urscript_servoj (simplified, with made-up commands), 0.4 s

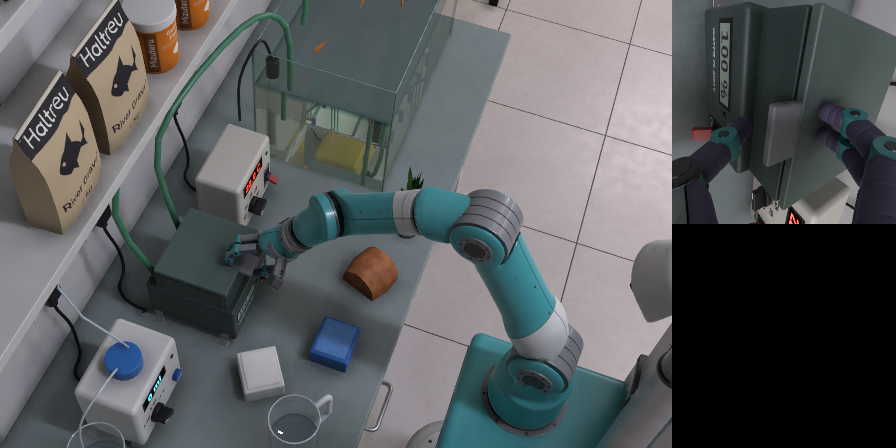R joints 6 24 101 30 25 -56, 578 -2 147, 61 16 -77, 75 19 63, 45, tips 0 -30 123, 10 29 123, -10 29 123. Torso joints 524. Camera 187 786 1526, 16 -55 -82, -94 -35 4
servoj([0.0977, 0.4122, 1.7703, 0.5215, 0.4302, -0.9739])
rq_move(148)
set_thumb([0.000, -0.030, 0.123])
set_index([0.010, 0.029, 0.123])
set_middle([-0.010, 0.029, 0.123])
set_torso([0.524])

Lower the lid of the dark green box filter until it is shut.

servoj([0.1135, 0.2922, 1.8490, 0.4304, 0.4969, -0.9259])
rq_move(67)
set_thumb([0.000, -0.046, 0.123])
set_index([0.010, 0.046, 0.123])
set_middle([-0.010, 0.046, 0.123])
